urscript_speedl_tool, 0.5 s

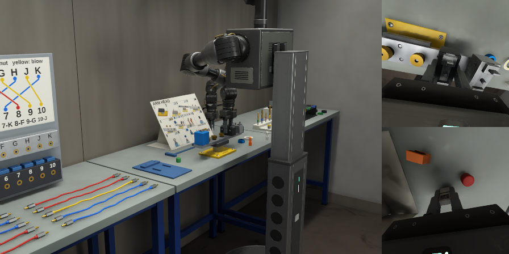R 131 593 2575, 0 100 0, 46 0 89, 21. L 202 504 2157, 0 100 0, 61 0 79, 40. Base. Camera 613, 0 22 98, 100 1 0

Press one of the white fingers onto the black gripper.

speedl(in_tool([-0.001, -0.001, -0.004, 0.00, 0.00, 0.00]), a=5) # right
rq_move(255) # right
speedl(in_tool([0.000, 0.000, -0.004, 0.00, 0.00, 0.00]), a=5) # left
rq_move(135) # left
set_base([0.000, 0.000, 0.000])
